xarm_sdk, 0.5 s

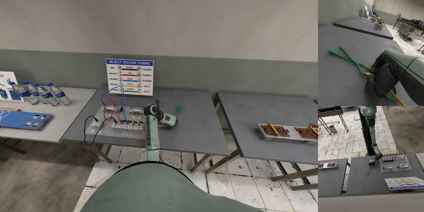R 559 -238 3, 31 -20 -93, -55 -84 0, 0, tips 23 42 129, 25 68 131, 8 53 88, -13 48 79. Base. Head -15 48. Camera 106 -20 737, 65 -17 -74, -26 -97 0
arm.set_servo_cartesian([559.1, -238.1, 2.9, 179.8, -21.7, -33.2])
arm.set_gripper_position(0)
arm.move_thumb(22.6, 42.2, 128.9)
arm.move_index(24.6, 68.4, 131.2)
arm.move_middle(7.6, 52.6, 88.3)
arm.move_ring(-13.4, 48.4, 78.9)
base.move(0.0, 0.0, 0.0)
head.move(-14.8, 47.9)

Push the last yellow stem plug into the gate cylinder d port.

arm.set_servo_cartesian([559.2, -238.2, 2.5, 179.8, -21.7, -33.2])
arm.move_thumb(25.6, 67.1, 113.8)
arm.move_index(29.4, 44.2, 115.2)
arm.move_middle(7.7, 52.7, 80.8)
arm.move_ring(-13.4, 48.9, 72.1)
